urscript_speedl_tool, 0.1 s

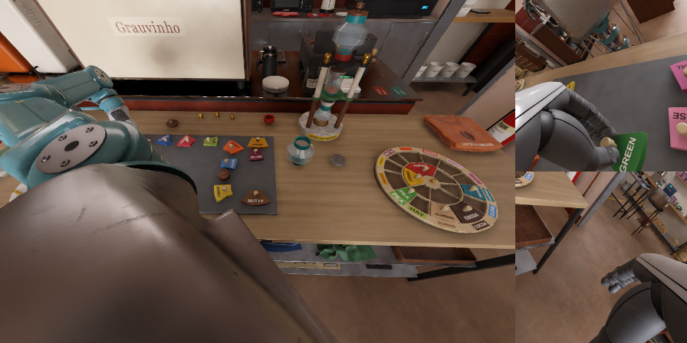R 490 319 -274, 0 100 0, 95 0 31, 96, tips 15 -12 123, 21 106 124, 4 106 125. L -420 430 448, 0 100 0, -75 0 66, 7, tips 15 -34 124, 24 -56 126, 7 -56 126. Base. Head 52 52. Camera 522, 0 78 62, 100 0 0

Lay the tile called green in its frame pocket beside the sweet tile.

speedl(in_tool([0.000, 0.000, 0.000, 0.00, 0.00, 0.00]), a=5) # right
rq_move(0) # right
set_thumb([0.000, 0.000, 0.000]) # right
set_index([0.000, 0.000, 0.000]) # right
set_middle([0.000, 0.000, 0.000]) # right
speedl(in_tool([0.000, 0.000, 0.000, 0.00, 0.00, 0.00]), a=5) # left
rq_move(255) # left
set_thumb([0.000, 0.000, 0.000]) # left
set_index([0.000, 0.000, 0.000]) # left
set_middle([0.000, 0.000, 0.000]) # left
set_base([0.165, -0.220, 0.01])
set_head([0.00, 0.00])
